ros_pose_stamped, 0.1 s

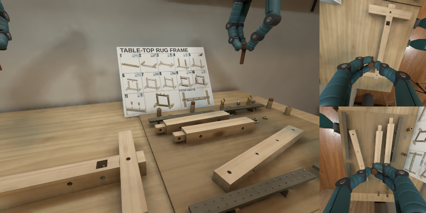R 494 -287 270, 0 0 -100, 98 18 0, 5, tips 0 -11 145, 12 10 146, -12 11 146. L 492 191 272, 1 0 -100, -99 -17 -1, 5, tips 0 11 145, 12 -9 146, -12 -12 146. Base. Head -13 22. Camera 198 -20 258, 90 -20 -38, -22 -98 0
right_pose: {position: {x: 0.4938, y: -0.2866, z: 0.2697}, orientation: {x: 0.640, y: 0.768, z: -0.001, w: 0.003}}
right_gripper: {position: 0.0046}
right_thumb: {thumb_x: 0.0000, thumb_y: -0.0109, thumb_z: 0.1450}
right_index: {index_x: 0.0115, index_y: 0.0104, index_z: 0.1461}
right_middle: {middle_x: -0.0115, middle_y: 0.0111, middle_z: 0.1463}
left_pose: {position: {x: 0.4921, y: 0.1914, z: 0.2718}, orientation: {x: -0.765, y: 0.644, z: -0.001, w: 0.003}}
left_gripper: {position: 0.0045}
left_thumb: {thumb_x: 0.0000, thumb_y: 0.0112, thumb_z: 0.1448}
left_index: {index_x: 0.0115, index_y: -0.0093, index_z: 0.1457}
left_middle: {middle_x: -0.0115, middle_y: -0.0117, middle_z: 0.1463}
base: {forward: 0.0000, left: 0.0000, turn_left: 0.000}
head: {pan: -0.220, tilt: 0.390}

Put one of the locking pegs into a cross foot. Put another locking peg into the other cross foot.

right_pose: {position: {x: 0.4935, y: -0.2868, z: 0.2701}, orientation: {x: 0.640, y: 0.768, z: 0.000, w: 0.003}}
right_gripper: {position: 0.0000}
right_thumb: {thumb_x: 0.0000, thumb_y: -0.0012, thumb_z: 0.1410}
right_index: {index_x: 0.0115, index_y: 0.0044, index_z: 0.1441}
right_middle: {middle_x: -0.0115, middle_y: 0.0038, middle_z: 0.1437}
left_pose: {position: {x: 0.4919, y: 0.1912, z: 0.2723}, orientation: {x: -0.765, y: 0.644, z: -0.001, w: 0.004}}
left_gripper: {position: 0.0000}
left_thumb: {thumb_x: 0.0000, thumb_y: 0.0021, thumb_z: 0.1409}
left_index: {index_x: 0.0115, index_y: -0.0039, index_z: 0.1435}
left_middle: {middle_x: -0.0115, middle_y: -0.0019, middle_z: 0.1425}
base: {forward: -0.0035, left: 0.0344, turn_left: 0.012}
